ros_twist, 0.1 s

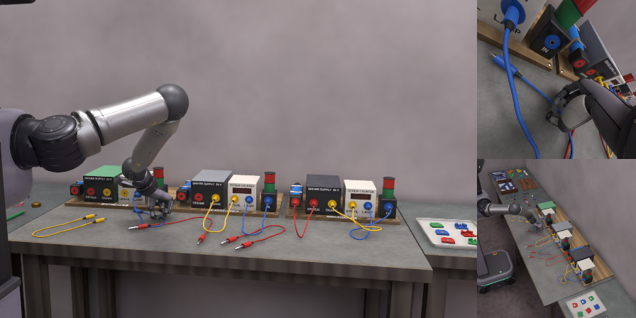R 499 -241 -2, 0 0 -100, 81 -59 0, 0, tips 15 32 91, 16 43 92, 5 38 53, -8 36 47. Base. Camera -897 -689 469, 97 14 -19, 15 -99 1

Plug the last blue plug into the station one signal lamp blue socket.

twist: {linear: {x: -0.052, y: -0.080, z: 0.000}, angular: {x: -0.02, y: 0.01, z: -0.15}}
gripper: {position: 0.000}
thumb: {thumb_x: 0.000, thumb_y: 0.000, thumb_z: 0.000}
index: {index_x: 0.000, index_y: 0.000, index_z: 0.000}
middle: {middle_x: 0.000, middle_y: 0.000, middle_z: 0.000}
ring: {ring_x: 0.000, ring_y: 0.000, ring_z: 0.000}
cmd_vel: {linear: {x: 0.000, y: 0.000}, angular: {z: 0.00}}
